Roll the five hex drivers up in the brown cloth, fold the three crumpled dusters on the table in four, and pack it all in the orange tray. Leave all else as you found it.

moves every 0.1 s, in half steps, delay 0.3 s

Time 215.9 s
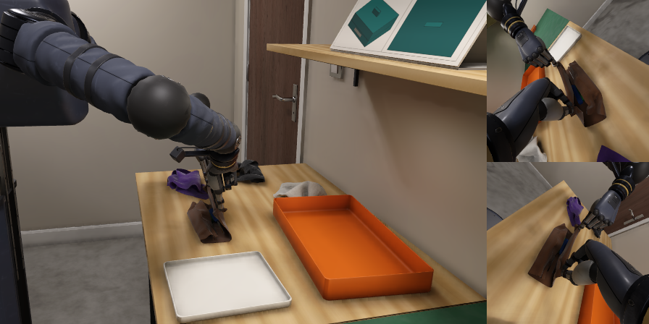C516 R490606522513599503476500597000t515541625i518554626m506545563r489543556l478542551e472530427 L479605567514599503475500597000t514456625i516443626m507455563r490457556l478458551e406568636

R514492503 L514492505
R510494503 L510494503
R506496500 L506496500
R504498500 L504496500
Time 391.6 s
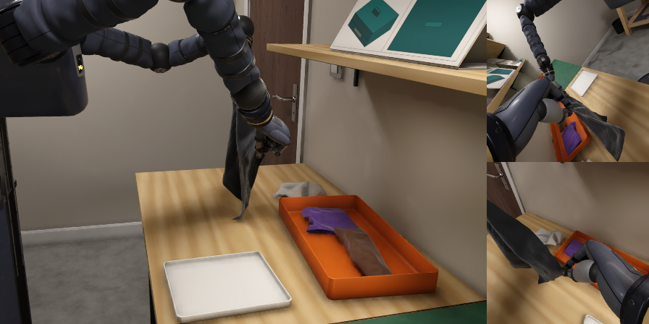C516 R513573527473586543590506544000t511543625i517552626m507545563r490542556l478542551e478479440 L496545574507597475511524596000t510458624i518451625m506455562r490457556l478458551e432529642

R501458486486512495500e482466495 L507506509494482506500
R503458488486510497500e484470497 L507504509496482504500
R503458492486510497500e484476493 L507506509496482504500
R500458494486510497500e486480493 L509506509496482504500
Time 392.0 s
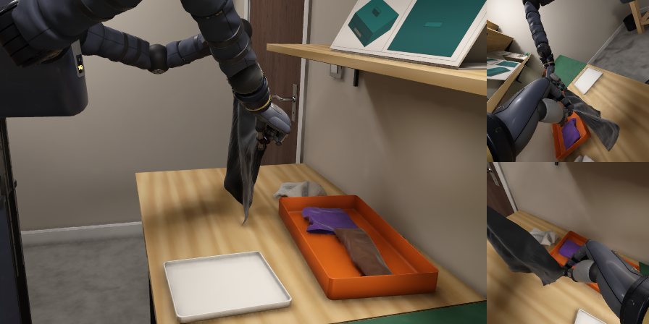C516 R514566524479590537592506538000t511543625i517552626m507545563r490542556l478542551e474473439 L497546576507596473499527596000t510458624i518451625m506455562r490457556l478458551e430530644

R500458498488508497500e488484493 L509504509496484504500
R500462498488508499500e492490497 L506504506496486504500
R500466498490506499500e492492497 L506506506498488504500
R500472500492506499500e494492498 L506504506498488504500
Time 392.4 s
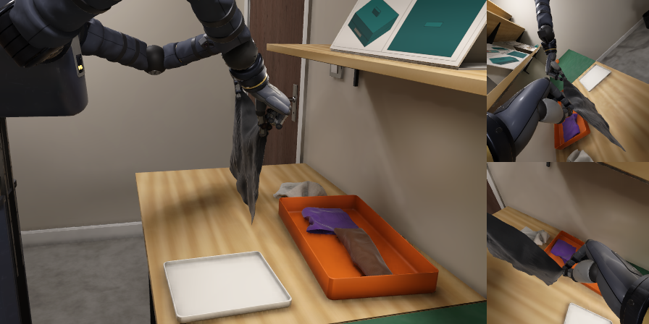C516 R515557522483594530595508530000t511543625i517552626m507545563r490542556l478542551e471469437 L499547577508595471486530595000t510458624i518451625m506455562r490457556l478458551e427530646

R500478500494504498500e498496500 L504502504498490502500
R500484500494504498500e500500498 L502502502498494502500
R500490500496502500500e500506496
R500494500e500508494 L502500500500498500500
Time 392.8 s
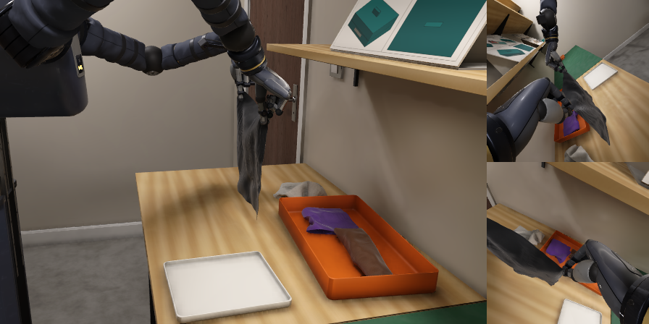C516 R515551522485596524596508526000t511543625i517552626m507545563r490542556l478542551e470467437 L500548579508595470477531592000t510458624i518451625m506455562r490457556l478458551e425531647

Re500506496
L500500500
hold
hold
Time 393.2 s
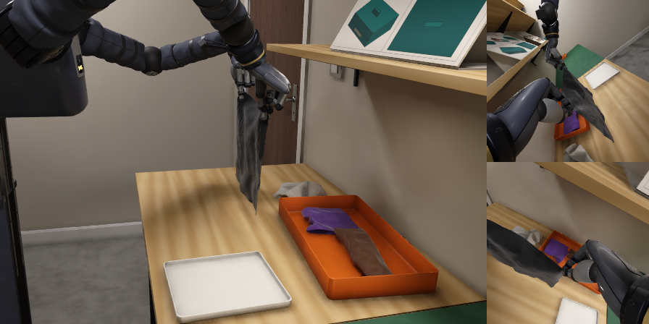C516 R515549522486596523597509525000t511543625i517552626m507545563r490542556l478542551e470468436 L500548579508595470476531592000t510458624i518451625m506455562r490457556l478458551e425531647

hold
hold
hold
hold
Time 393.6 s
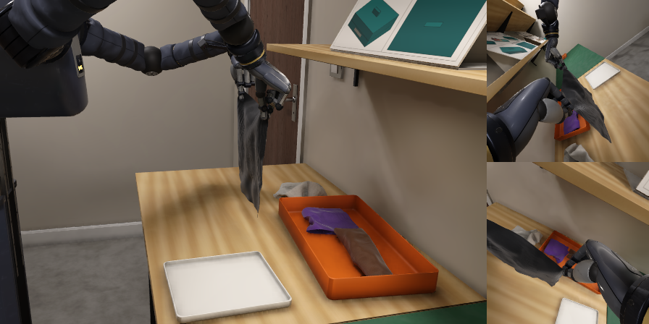C516 R515549522486596523597509525000t511543625i517552626m507545563r490542556l478542551e470468436 L500548579508595470476531592000t510458624i518451625m506455562r490457556l478458551e425531647

hold
hold
hold
hold
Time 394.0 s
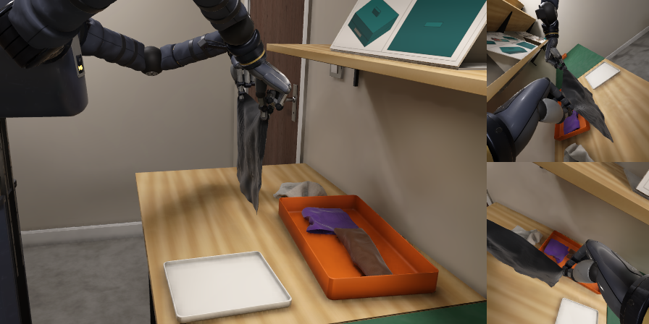C516 R515549522485596523597509525000t511543625i517552626m507545563r490542556l478542551e470468436 L500548579508595470476531592000t510458624i518451625m506455562r490457556l478458551e425531647

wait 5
R500502500e504512494 L500502500
R500504500e507520490 L500504500
R502506500e507520492 L502508500
R502506500e504516494 L502510500
R504508500e506520494 L504514500
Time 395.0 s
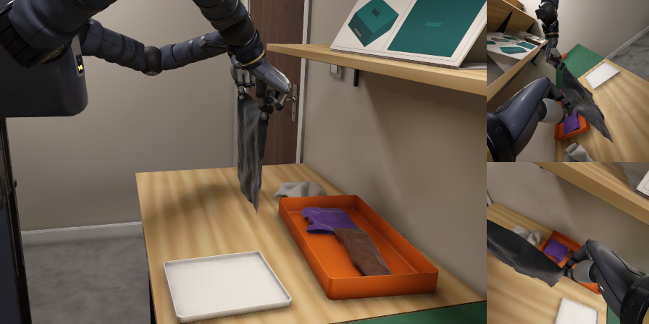C516 R515550522485596523597509525000t511543625i517552626m507545563r490542556l478542551e471470435 L500549579508595470476531592000t510458624i518451625m506455562r490457556l478458551e424531647

R504510502e507522492 L504516500
R504512502e508522497 L504518500
R504514500e508520501 L504520500
R506514500e508522499 L506522500
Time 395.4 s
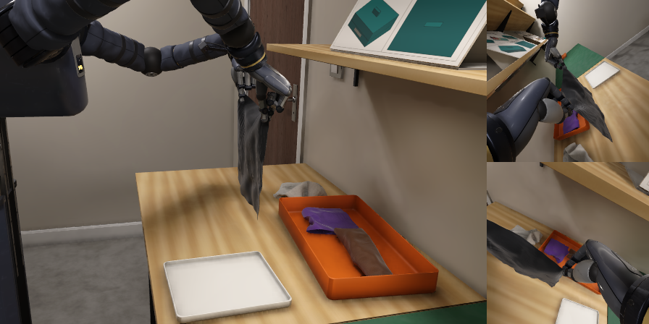C516 R516551522485596523597509525000t511543625i517552626m507545563r490542556l478542551e472475434 L501551579508595470476531592000t510458624i518451625m506455562r490457556l478458551e425533646

R504518502e508524499 L506526500
R506518502e508524499 L506528502
R506520500 L506530502
R506520500 L506528502
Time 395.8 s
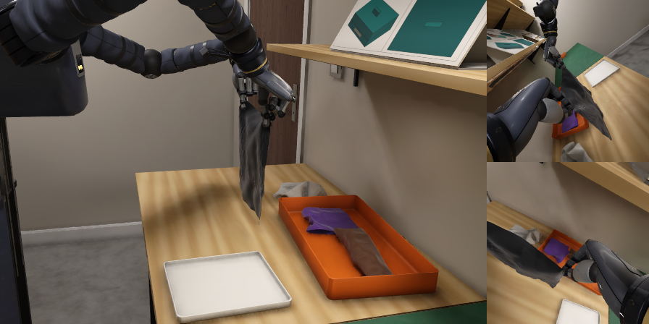C516 R517554522485596523597509525000t511543625i517552626m507545563r490542556l478542551e474479433 L502556579508595470476531592000t510458624i518451625m506455562r490457556l478458551e425534646

R506520502 L506528500
R504520502 L504528500
R500518500 L500526498
R496518500 L496524498
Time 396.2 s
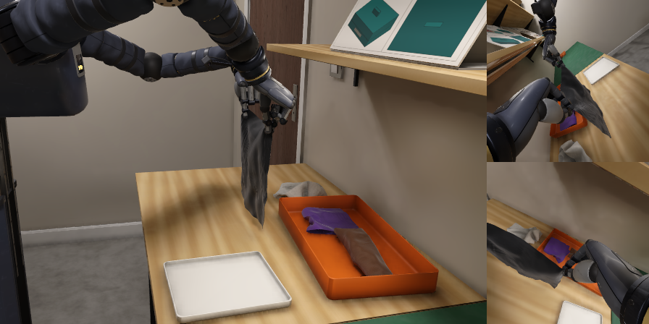C516 R518559523485596523597509525000t511543625i517552626m507545563r490542556l478542551e476483434 L504562579508595470476531592000t510458624i518451625m506455562r490457556l478458551e425537644

R488516497 L488520497
R482514497 L482518497
R478514494 L478516496
R476516494 L476516494
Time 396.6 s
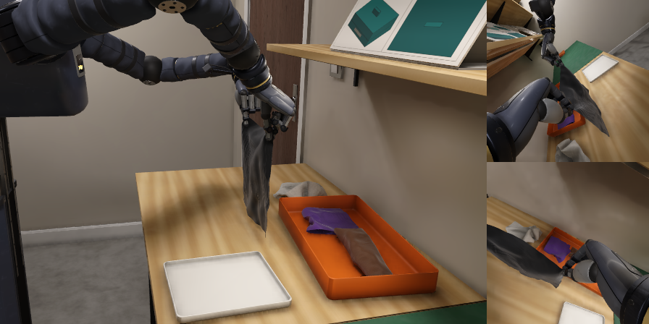C516 R518563523485596523597509525000t511543625i517552626m507545563r490542556l478542551e476485434 L503568579508595470476531592000t510458624i518451625m506455562r490457556l478458551e423539644

R474516494 L474514494
R474516494e497504492 L474514492
R474514492e496502494 L474514492
R474514494 L474514494
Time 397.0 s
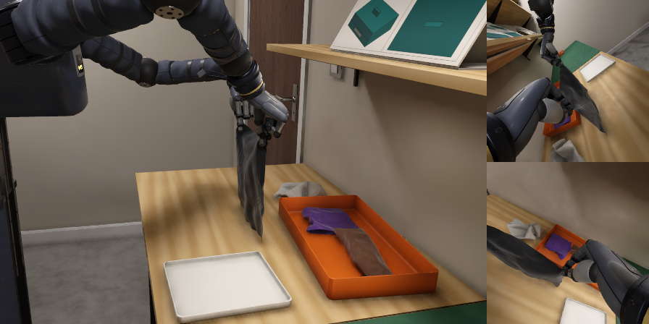C516 R513566522486596523597509525000t511543625i517552626m507545563r490542556l478542551e476487432 L499571578508595470476531592000t510458624i518451625m506455562r490457556l478458551e419541646

R474516494 L474516494
R474516494 L476516494
R476516494 L476518494
R476516494 L476516494
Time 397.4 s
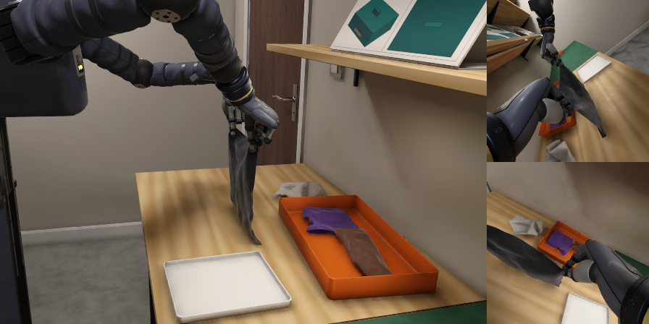C516 R508569520486596523597509525000t511543625i517552626m507545563r490542556l478542551e475489430 L493574577508595470476531592000t510458624i518451625m506455562r490457556l478458551e415542647

R476516494 L474516492e483498509
R476516494 L476516494
R476518494 L478518494
R478520494 L476520494
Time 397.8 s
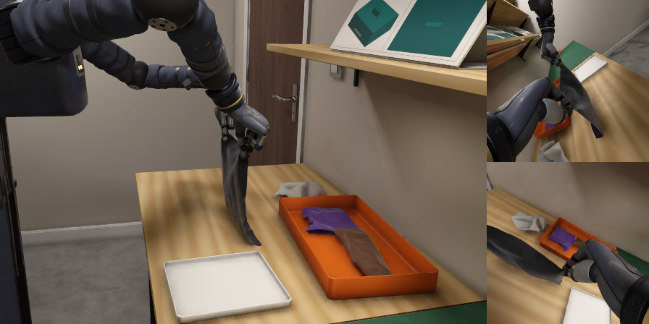C516 R503573519486596523597509525000t511543625i517552626m507545563r490542556l478542551e475491428 L488578575508595470476531592000t510458624i518451625m506455562r490457556l478458551e411543649

R478520494 L478520494
R478520494 L478520496
R478520494e500512500 L478520494
R478520496 L480520495
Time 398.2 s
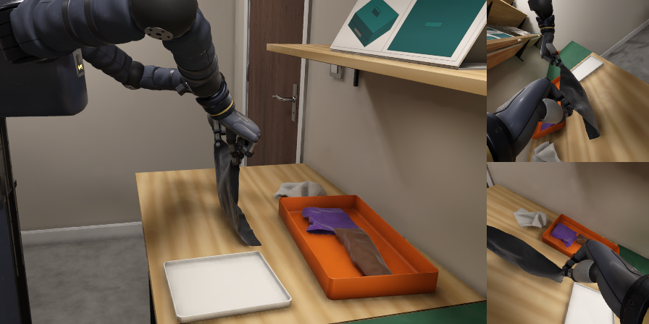C516 R498577518486596523597509525000t511543625i517552626m507545563r490542556l478542551e474495427 L483582574508595470476531592000t510458624i518451625m506455562r490457556l478458551e407544650

R478520496e498524494 L480522495
R478522494e495536490 L478520494
R480522495e495534490 L478520494
R480522493e496526496 L480520495
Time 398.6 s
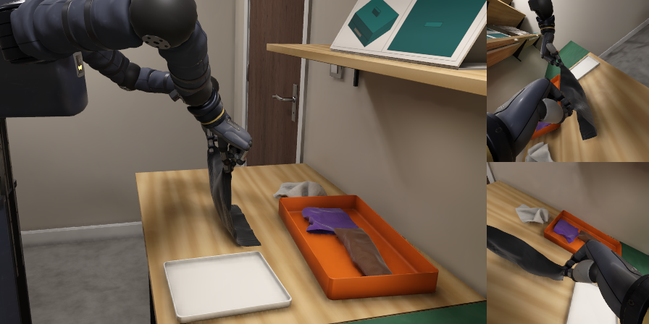C516 R493581517486596523597509525000t511543625i517552626m507545563r490542556l478542551e474499426 L479586573508595470476531592000t510458624i518451625m506455562r490457556l478458551e404545650

R480520495 L480522495
R480522497 L480524495
R482522497 L482520497
R484520497 L484518497
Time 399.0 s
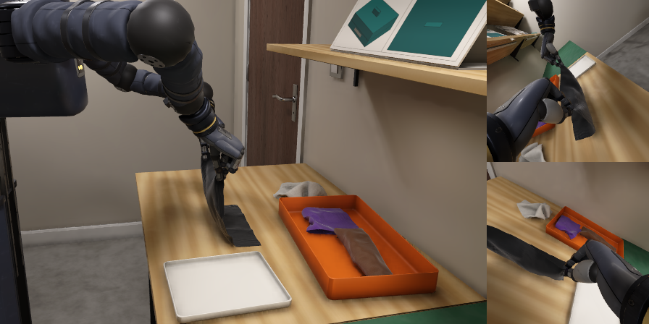C516 R489586515486596523597509525000t511543625i517552626m507545563r490542556l478542551e473504424 L475591571508595470476531592000t510458624i518451625m506455562r490457556l478458551e401546651

R486516495 L486518497
R488514497 L486516497
R490512497 L490512497
R490512497 L492510497
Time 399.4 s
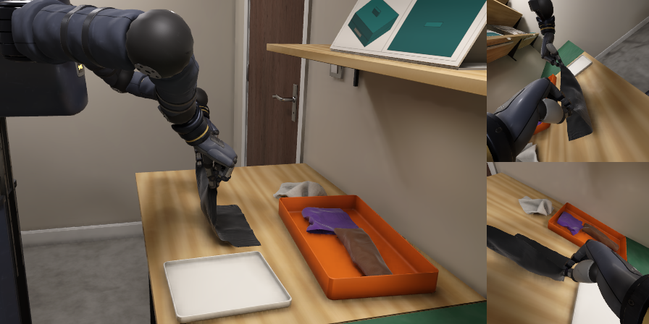C516 R485590515486596523597509525000t511543625i517552626m507545563r490542556l478542551e473508424 L471595571508595470476531592000t510458624i518451625m506455562r490457556l478458551e398547651

R492510497 L492510497
R494506498 L494508498
R496504500 L496504500
L498502500
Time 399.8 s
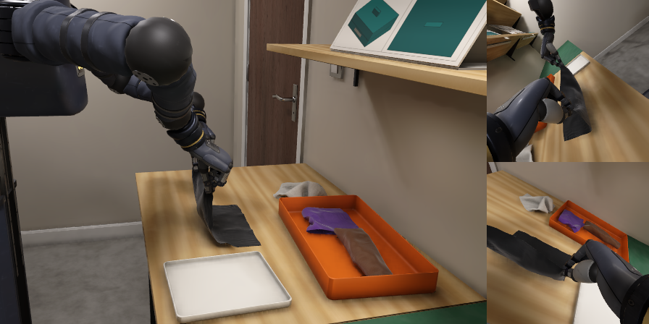C516 R483593514485596523597509525000t511543625i517552626m507545563r490542556l478542551e473510424 L469598570508595470476531592000t510458624i518451625m506455562r490457556l478458551e397548650

hold
hold
hold
R502502498
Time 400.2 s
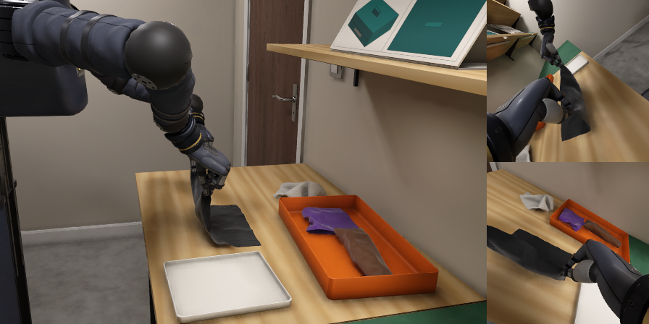C516 R483594514486596523597509525000t511543625i517552626m507545563r490542556l478542551e473511424 L468599570508595470476531592000t510458624i518451625m506455562r490457556l478458551e397548650

R504502498 L502502500
R508504499498500502500 L506504498500502500500
R512508499498500504500 L508506499
R516512499498500504500 L512510497502504500500
R520512499498500504500e509490511 L514512497502504500500
R524514498498500506500 L516512497502504500500
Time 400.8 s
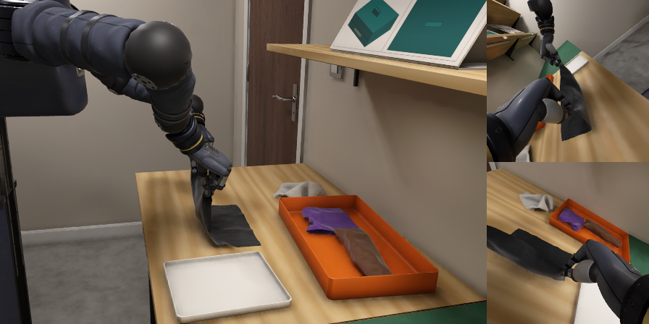C516 R484594514485596522596510525000t511543625i517552626m507545563r490542556l478542551e473510424 L469599570508595470477531592000t510458624i518451625m506455562r490457556l478458551e398549650

R524514498498500506500 L516514497502504500500
R524514500498500504500 L518512497502504500500
R524514500498500504500e505506510 L518512497502504500500
R524516500e502516506 L518512497
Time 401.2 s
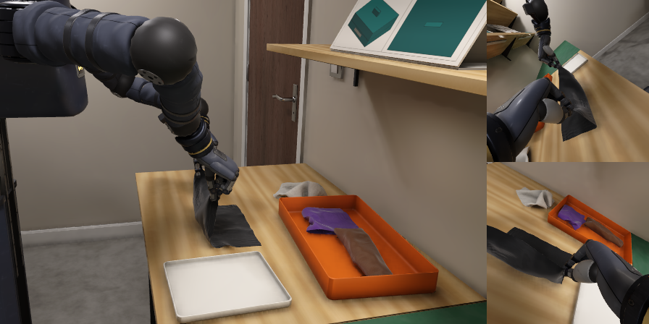C516 R488598513481596521596514524000t511544625i517552626m507545563r490542556l478542551e475509426 L472602569507595471479530593000t510458624i518451625m506455562r490457556l478458551e402551647

R524516500498500502500e502514504 L520512499500502500500
R524516500498500504500e505506508 L520512499500504500500
R524514502 L520512499502504500500
R524516502498500502500 L520512499
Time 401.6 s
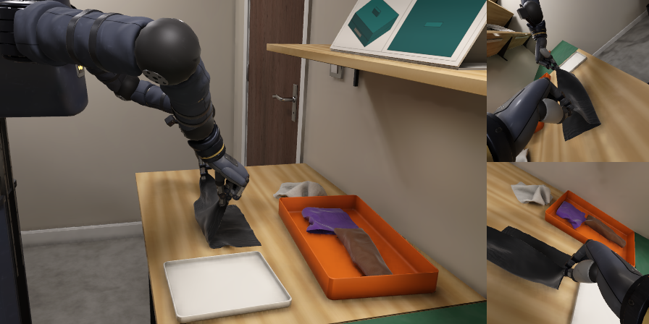C516 R493601513479596519596516524000t511544625i517552626m507545563r490542556l478542551e475511428 L476605569506596472482529594000t510458624i518451625m506455562r490457556l478458551e405553644

R522516500498500504500 L520512499502502500500
R522518500498500504500 L520512499
R522518500498500502500 L518514499502502500500
R520520501498500502500 L518514499
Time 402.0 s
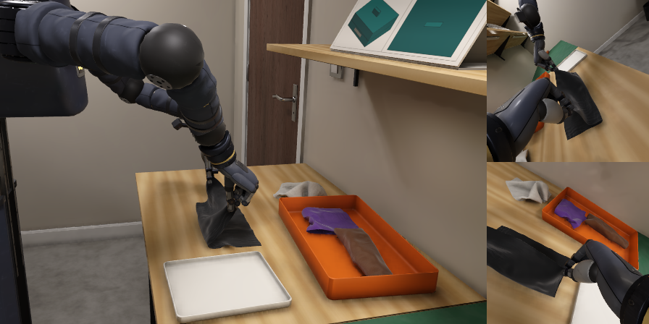C516 R498604514476596517595519524000t511544625i517552626m507545563r490542556l478542551e477511431 L480608569505596472484528595000t510458624i518451625m506455562r490457556l478458551e410555641

R520520501498500504500 L518514501500504500500
R520520499 L518514501500504500500
R520518499498500502500 L518514501502502500500
R520518499498500502500 L516514499502502500500
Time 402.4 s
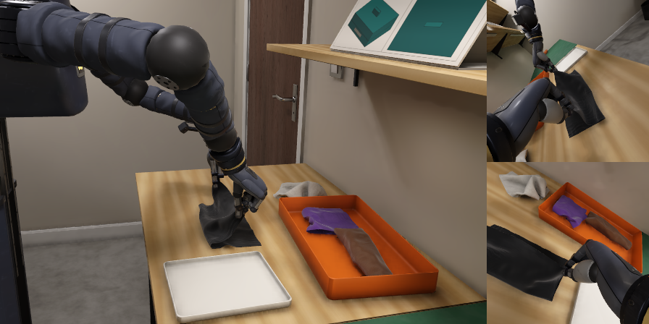C516 R503608514474595516595522524000t511544625i517552626m507545563r490542556l478542551e479513434 L484611569505596473485527595000t510458624i518451625m506455562r490457556l478458551e413556638

R518518501498500502500 L516512499
R514516501498500502500e502512506 L514510499500502500500
R512512501e498520502 L510508501502502500500
R508508501500500502500 L506506500
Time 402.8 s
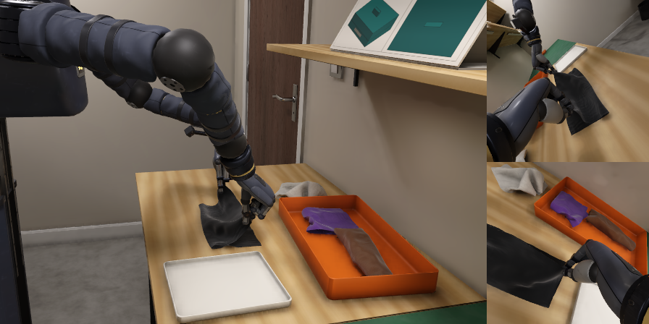C516 R507612514472595515594524524000t511544625i517552626m507545563r490542556l478542551e480514438 L488614569504596473487527596000t510458624i518451625m506455562r490457556l478458551e417557635

R504504500
L502502500
R500500500
hold
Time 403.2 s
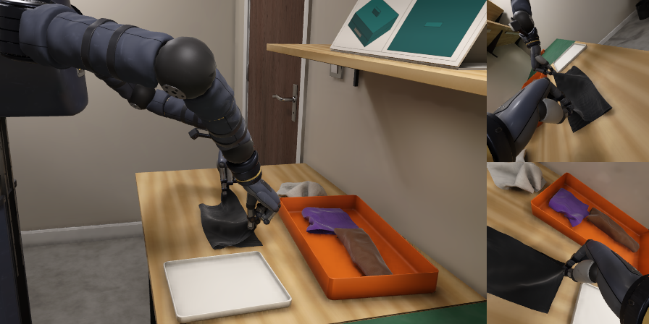C516 R509615514471595514594526524000t511544625i517552626m507545563r490542556l478542551e480516438 L490615569503597474488526596000t510458624i518451625m506455562r490457556l478458551e418557633

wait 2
R502504500 L500504502
R504510502 L502508502
R506516502 L504514502
R506518502 L506518502
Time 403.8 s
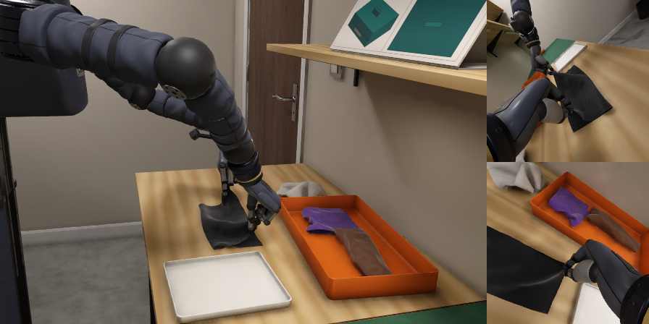C516 R509615514471595514594526524000t511544625i517552626m507545563r490542556l478542551e480517438 L490615569503597474488526596000t510458624i518451625m506455562r490457556l478458551e419557633

R506520502 L506520502
R506520502 L506518502
R506516502 L504514502e508500495
R504512502 L504510502e506498498
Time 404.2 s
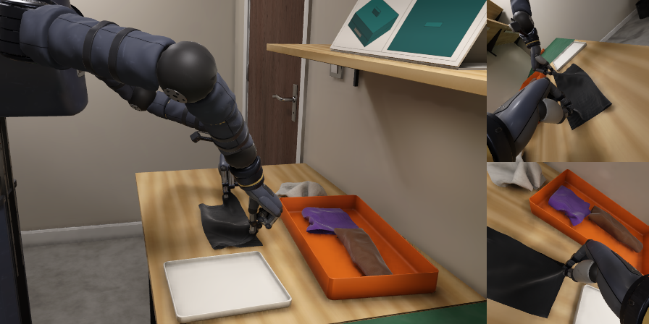C516 R511619514471595514594526524000t511544625i517552626m507545563r490542556l478542551e481519440 L491619570503597474488526596000t510458624i518451625m506455562r490457556l478458551e419559631

R502506500 L502506502
hold
hold
R500500500
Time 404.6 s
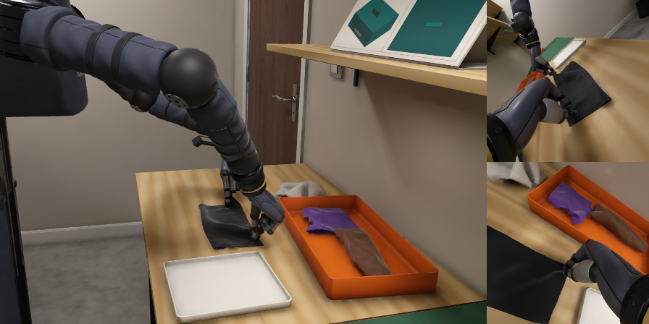C516 R512622515471595514594526524000t511544625i517552626m507545563r490542556l478542551e481521442 L492622570503597474488526596000t510458624i518451625m506455562r490457556l478458551e420559630

hold
hold
hold
hold
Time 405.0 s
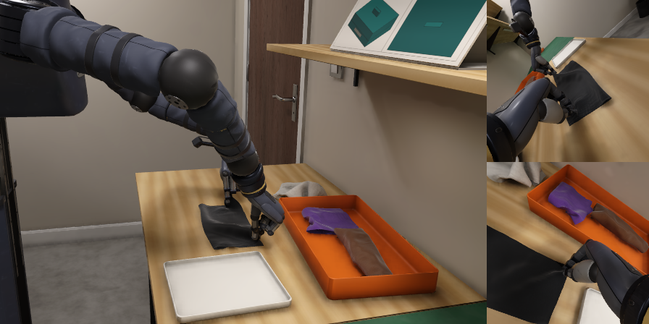C516 R512622515471595514594526524000t511544625i517552626m507545563r490542556l478542551e481521442 L492622570503597474488526596000t510458624i518451625m506455562r490457556l478458551e420559630

L504500502
R502500498 L506500504
L508498505
L508498503
hold
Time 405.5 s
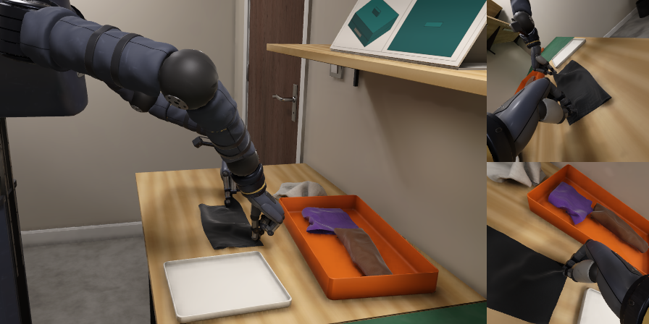C516 R512622515471595514594526524000t511544625i517552626m507545563r490542556l478542551e481521442 L493622571503597474488526596000t510458624i518451625m506455562r490457556l478458551e421559630

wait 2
R500498500t506520493i504479491m500500501l500500501 L500500502t507483493i503517492m500500501r500500501
R502498500t504506497i501492496m500501503r500499502l501499503 Lt506495497i500504497m500501505r500501502l501502502
R504498500t504491499i499509500m500497507r500498505l501498507 L502500504t505508500i498490500m500501506r500502505l500501504
R504500500t504486500i499512500m500498509r500498509l500498505 L502498504t505513501i498485501m500502508r500502508l500502505
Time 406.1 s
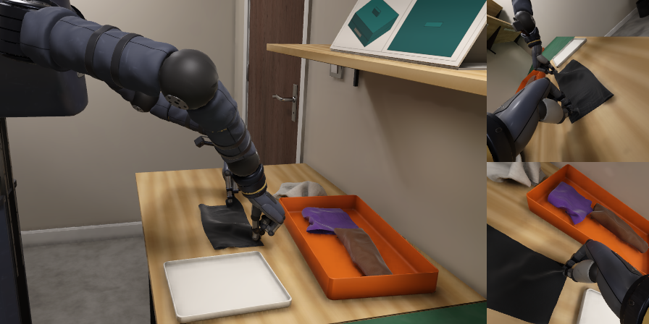C516 R512622515471595514594525524000t511544625i517552626m507545563r490542556l478542551e481521442 L494622571503597474488526596000t510458624i518451625m506455562r490457556l478458551e422559630

R502500500t504485500i498513500m500498506 L502498504t507513502i498484501m500501507r500501507l500501504
R502498500t501491500i499508500m500499503l500500502 L500498504m500500505l500500502
R502498500t500497500i499502500m500500502r500500502 L500498504t501502500i500497500r500500502l501500502
R502500500 Lt499500500
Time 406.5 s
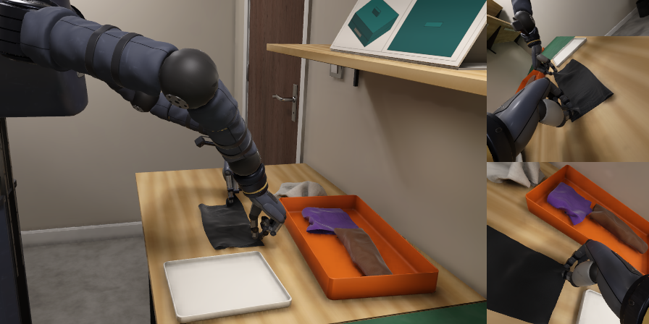C516 R513622515471595514594526524002t515534624i516560626m507543571r490540563l478539557e481521442 L494622572503597474488526596003t514467624i516440625m506457570r490460563l478460556e422559630

R502500500i500499500l501500501 Lt499499500i500501500l500500502
Ll500500502
hold
Rl500500501 L500500500
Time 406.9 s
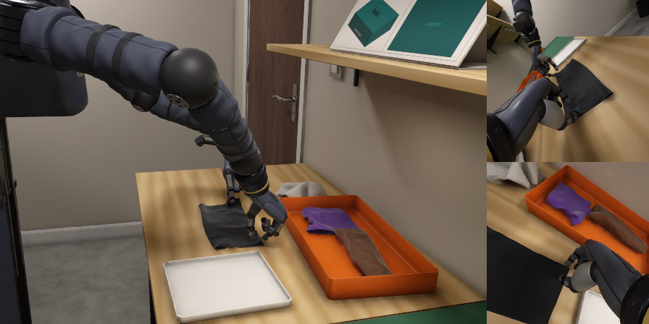C516 R513622515471595514594526524010t515529624i515565626m507543574r490540566l478540558e481521442 L494621572503597474488526596011t515471624i515435625m507456574r490460566l479461558e422558630

hold
L502500504
R502498498500498498500 L503498508
R506496496500496494500 L505498516
R510492495501496492500 L506496523
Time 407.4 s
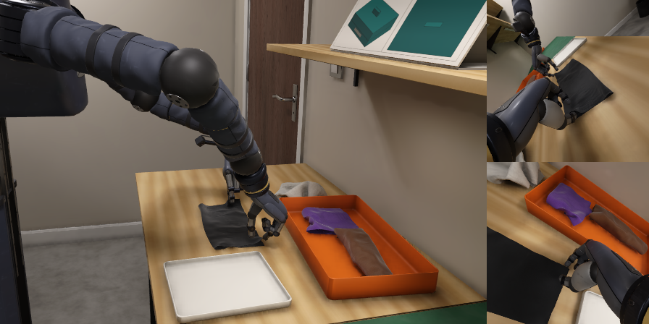C516 R514622515471595514594526524010t515529624i515565625m507543574r490540566l479539560e481521442 L494621573503597474488526596010t515471625i515435625m507456574r490460566l479461560e422558630

R508490495501494492500 L506492524
R506486494499492490500 L502488524500498500500
R500482496499490492500e500486494 L498482522502494500500
R498480498500490494500 L495476518502490500500
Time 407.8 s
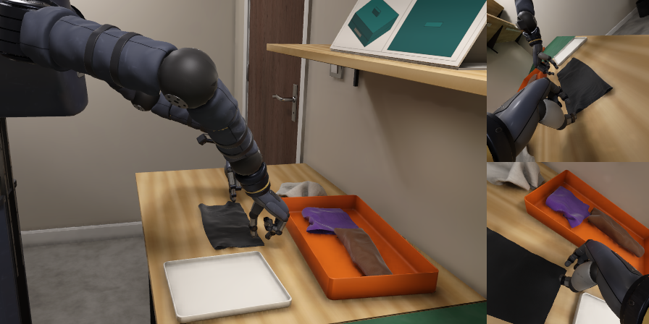C516 R515620514475596513594521527010t515529624i515565625m507543574r490540566l479539560e481520441 L496620577503597474488526596010t515471625i515435625m507456574r490460566l479461560e422557631

R496478500500490496500 L493472516502488500500
R494478498498488496500 L491472515502488502500
R492476499498488494500 L493472516502488502500
R494476500500488494500 L493472516502490500500
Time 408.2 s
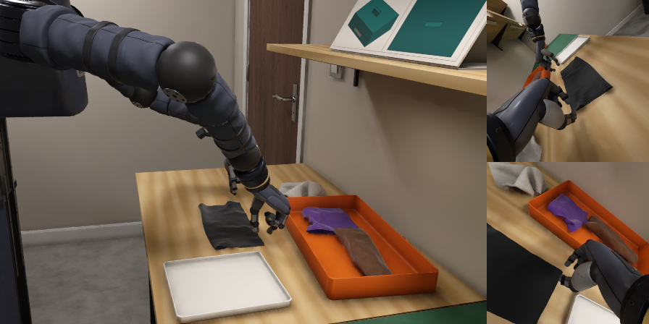C516 R516616513479597511593516534010t515529624i515565625m507543574r490540566l479539560e480517439 L495616581505597476482525595010t515471625i515435625m507456574r490460566l479461560e418555636

R494478500500488496500 L493472516502490500500
R494478498498490496500 L493472516502488500500e484480525
R494478500498490496500 L495474514502490500500e486478523
R496482498498490496500 L495476512502492500500
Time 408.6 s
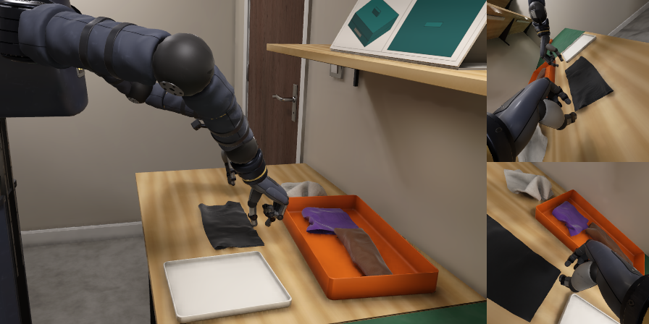C516 R514611513482598509590513542010t515529624i515565625m507543574r490540566l479539560e479514436 L493610584506597478474523594010t515471625i515435625m507456574r490460566l479461560e414553641

R496486500500492498500 L495484508502494500500
R498492498 L496490506502496500500
hold
R500498500 L500498500
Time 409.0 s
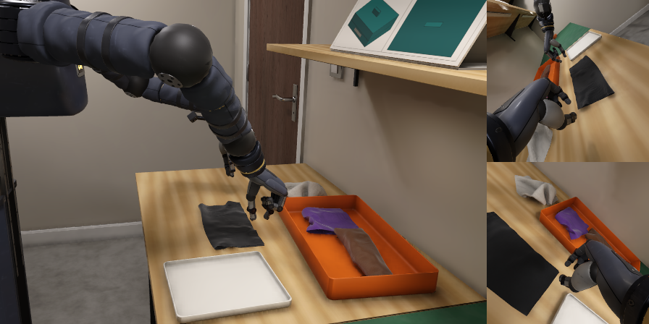C516 R513607512484598507587511548010t515529624i515565625m507543574r490540566l479539560e479511434 L492605587507598480468522592010t515471625i515435625m507456574r490460566l479461560e411549645

hold
hold
R498500502500498498500t500496500i500504500
R498500506500494498500t500494500i500506500
R495500510500490498500t500495500
